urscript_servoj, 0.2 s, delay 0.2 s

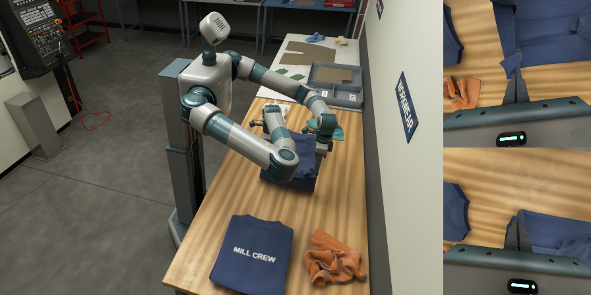R joints 81 24 -94 138 -100 95 -67, 369 -84 976, 0 -7 -100, -1 100 -7, 4. L joints 72 6 -74 85 71 -97 76, 607 -82 976, 1 -8 -100, -1 100 -8, 2. Torso joints 788. Base. Camera 542 -1170 1941, -27 72 -63, 94 34 -2
servoj([1.4154, 0.4240, -1.6451, 2.4020, -1.7430, 1.6531, -1.1718]) # right
rq_move(248) # right
servoj([1.2590, 0.1031, -1.2976, 1.4850, 1.2398, -1.6884, 1.3200]) # left
rq_move(250) # left
set_torso([0.788])
set_base([0.000, 0.000, 0.0000])

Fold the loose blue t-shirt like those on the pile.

servoj([1.5012, 0.2488, -1.5726, 2.3094, -1.5814, 1.7099, -1.0912]) # right
rq_move(255) # right
servoj([1.2874, 0.2287, -1.2171, 1.6084, 1.3242, -1.7382, 1.3107]) # left
rq_move(255) # left
set_base([0.000, 0.000, 0.0001])
